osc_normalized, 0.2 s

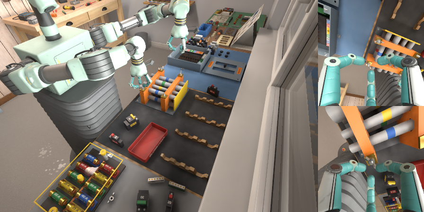R 333 184 893, 0 0 -100, 63 -78 0, 26, tips 0 -21 132, 18 10 132, -18 10 132. L 445 446 1010, 0 0 -100, 77 -64 0, 33, tips 0 24 133, 21 -12 133, -21 -12 133. Base. Camera 814 -429 1492, -36 61 -70, 88 48 -4

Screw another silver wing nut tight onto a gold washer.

[-0.002, 0.002, -0.077, -0.002, 0.002, -0.014, 0.62, 0.000, 0.000, 0.000, 0.000, 0.000, 0.000, 0.000, 0.000, 0.000, 0.000, 0.000, 0.000, 0.000, 0.000, 0.000, 0.53, 0.000, 0.000, 0.000, 0.000, 0.000, 0.000, 0.000, 0.000, 0.000, 0.000, 0.000, 0.000]
